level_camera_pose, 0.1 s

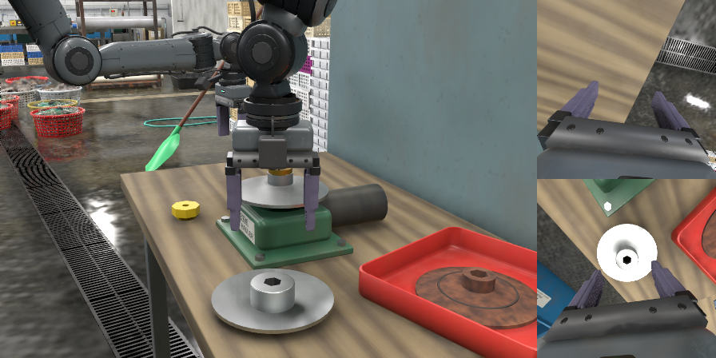R 4 258 657, 0 100 0, 100 0 -1, 83. L -86 299 1321, 0 100 0, -52 0 85, 94. Camera 380, 0 30 95, 100 0 0
R501564414500600500600500499083 L478575580500600500448500585094

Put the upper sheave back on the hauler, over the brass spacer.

R501573412500600500600500501083 L479575580500600500448500585094
